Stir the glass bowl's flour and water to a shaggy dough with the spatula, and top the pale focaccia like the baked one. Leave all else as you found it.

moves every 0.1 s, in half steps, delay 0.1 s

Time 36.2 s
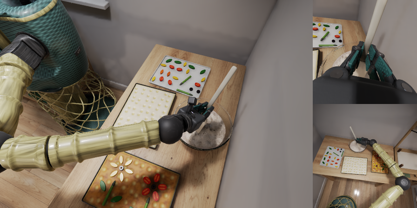C556 R543652345565548559567502425016e388609289

hold
R500516502
R500534502
R500546502
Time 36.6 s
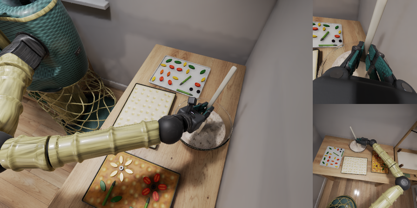C556 R543654345565548559567501425016e389611288

R500550500e502528496
R498548502e502528496
R498542506502502500500e500524496
R500524522510504502500e502518498
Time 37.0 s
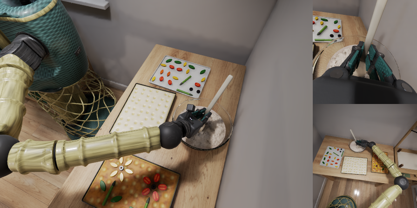C556 R543665345565548559566502425016e389616288

R502506540516506502500e506516500
R514498544516506496500
R530494540514502488500
R542494526508498484500
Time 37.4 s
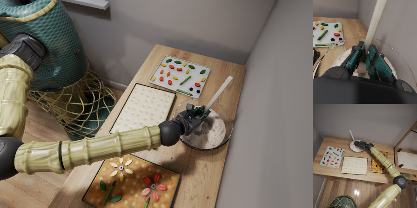C556 R545666352568541561564509423016e392621288

R546498508502494480500
R536500486492494482500
R522502468486494486500
R502500458482494494500
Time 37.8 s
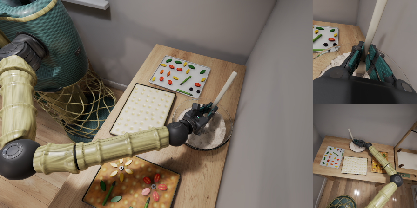C556 R553666353569534563567501426016e397627290

R482502458482498502500e486478494
R466502468488502510500e474466490
R454504480494504518500e472460490
R450502491496504520500e466454490
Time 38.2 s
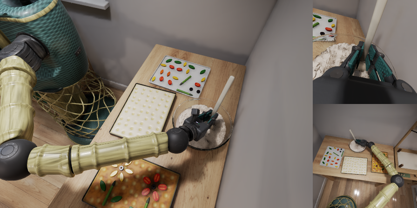C556 R549667344568543560568494427016e392622288

R450504497498506520500e470458492
R454502508502506518500
R460500520506506514500
R476496536510506508500
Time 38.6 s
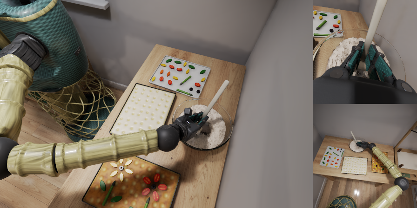C556 R539668344564551557565504424016e385614286

R495492550514506502500
R513492552516504498500
R525492548516502492500
R534494540516502488500e522550502
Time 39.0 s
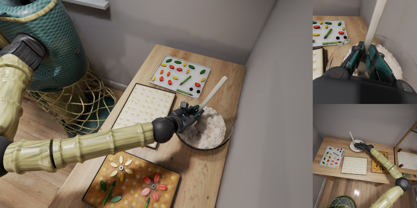C556 R538667354566546560562512423016e388616287

R542494532514500484500e526558504
R548494523510498482500e532562508
R552496515506498480500e532566510
R552498503500498480500
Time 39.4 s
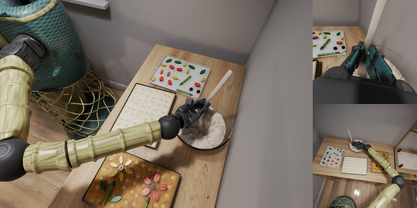C556 R548666360569534564564512424017e395627289

R548500489496496480500
R540500476492496482500
R530502462488496486500
R516500454482494492500e506508502
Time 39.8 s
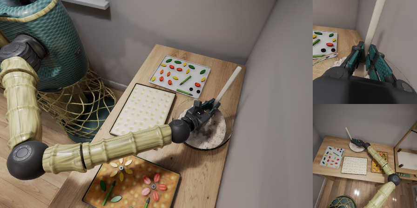C556 R556666357571528565567502426017e400634291

R503500452480496496500
R490502454480496500500
R478502454480496504500
R468504458484500510500
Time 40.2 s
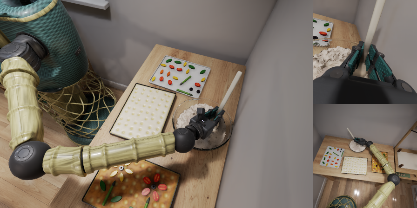C556 R557666346569535563570488430016e398631291

R462504464488502514500
R456502474492502518500
R450500487496504520500e468462488
R446498495500508520500e462468486
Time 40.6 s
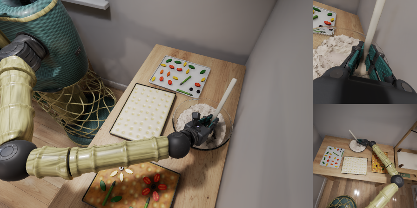C556 R548668339566547559570491429017e391623288

R450498503504508516500
R468496502
R490498502500500504500
hold
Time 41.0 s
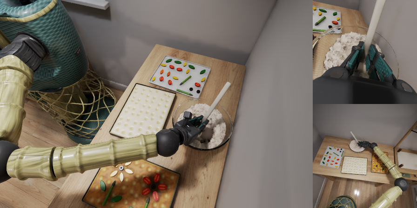C556 R540667338564551557568498426017e386619286

hold
R498498500
hold
hold
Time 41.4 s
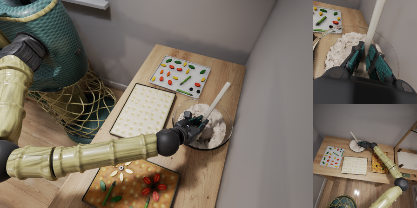C556 R540667338564552557568498426016e386619286

hold
hold
hold
hold
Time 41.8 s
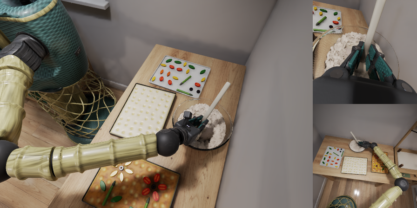C556 R540667338564552557568498426016e386619286

hold
hold
hold
hold
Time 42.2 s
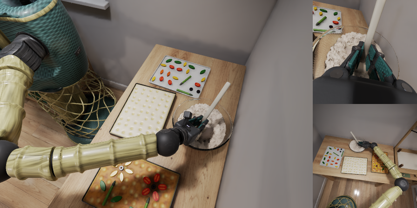C556 R540667338564552557568498426016e386619286

R478494510506504502500
R458488520512506504500
R460484534514506504500
R477486548514506502500
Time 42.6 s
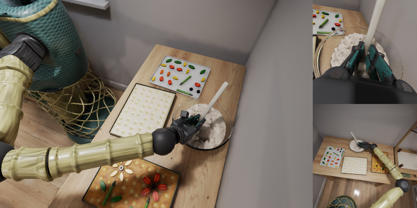C556 R535666341565549558565503424017e380619284

R495492554516506500500
R507492554516504498500e512514502
R519492552516502494500e520524504
R531496548514502492500e526532506
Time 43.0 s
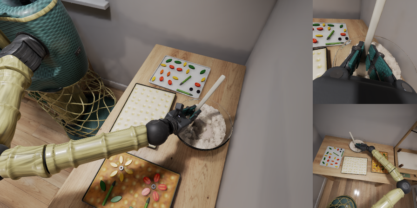C556 R534664351567543560563511423016e381619284

R540496540512500490500
R546494532510500486500
R550496523508500484500
R552496517506498482500
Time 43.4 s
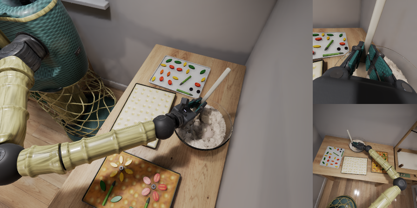C556 R543663360570532564563513424016e391629287

R554498507502498482500
R554500495498498482500
R548500481496498484500
R540500470492496486500e524536514
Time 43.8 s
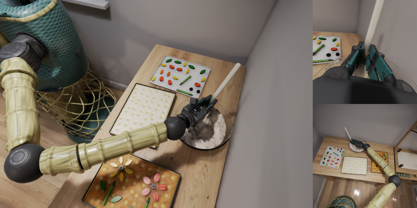C556 R555663360572523566566505425017e399638291

R528500458488496490500e512520508
R516500454484498494500e508506504
R503498450482498496500e498490498
R493498450482498498500
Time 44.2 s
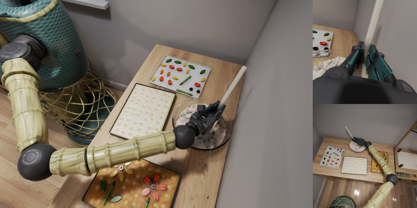C556 R560663351572525565569493427016e401640292

R481502450484498502500
R474502454484498506500
R464502458486498510500
R458502464490500514500
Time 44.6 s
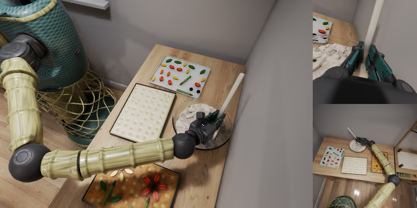C556 R556664340570534563570486430016e396634289

R452502475494502516500
R450502483496504518500
R446500495500506516500e460476484
R444500501504506514500e452486483
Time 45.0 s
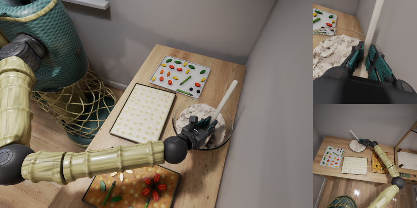C556 R546664335567544560570492429017e387627286

R442496509506506512500e450490483
R444494517510506510500e450484485
R452494531512506508500e460490488
R462492540514506506500e468502490
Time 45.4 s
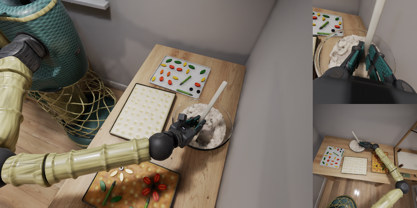C556 R534664338567545560566501425017e376625282

R477492550516506502500e482506494
R491492556518504500500
R507494558516502500500
R519496558514502498500
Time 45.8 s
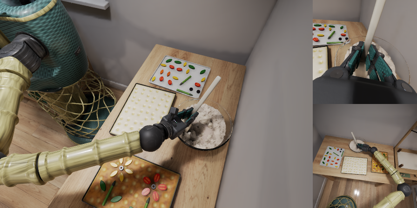C556 R530662348569538562563510423016e375626282

R531496552514502494500
R538496546512502492500
R544496538510500490500
R550496533508500486500
